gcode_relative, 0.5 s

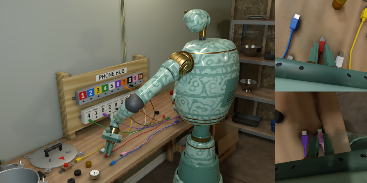R 245 -202 20, -2 -49 -87, -100 4 0, 14. L 323 514 18, -8 50 -86, 99 14 -1, 14. Base. Camera -653 1362 818, 62 -72 -32, -76 -65 -2

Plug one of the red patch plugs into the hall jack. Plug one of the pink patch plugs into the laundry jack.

T1 G91 G1 X14.9 Y3.6 Z57.4 A2.5 B0.5 C11.6 S0.3
T2 G91 G1 X11.0 Y-10.6 Z60.6 A-0.5 B-0.1 C-14.2 S0.3
